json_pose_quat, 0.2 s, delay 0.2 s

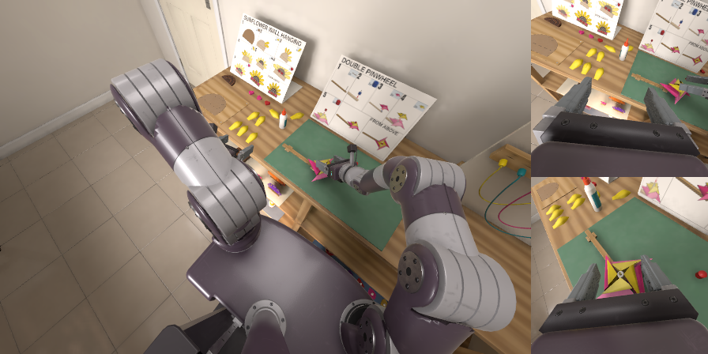R 512 118 94, 42 68 -60, 83 -56 -5, 73. L 288 392 222, 86 12 -50, 16 -99 4, 94. Base. Camera -6 42 796, 38 29 -88, 61 -79 0
{"right": {"position": [0.512, 0.118, 0.094], "rotation": [0.227, -0.796, -0.411, -0.383], "gripper": 0.073}, "left": {"position": [0.288, 0.392, 0.222], "rotation": [0.022, -0.862, -0.082, -0.500], "gripper": 0.094}, "base": [0.000, 0.000, 0.000]}

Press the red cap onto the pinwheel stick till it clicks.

{"right": {"position": [0.572, 0.071, 0.108], "rotation": [0.233, -0.774, -0.436, -0.395], "gripper": 0.067}, "left": {"position": [0.288, 0.391, 0.222], "rotation": [0.023, -0.862, -0.081, -0.501]}, "base": [0.000, 0.000, 0.001]}
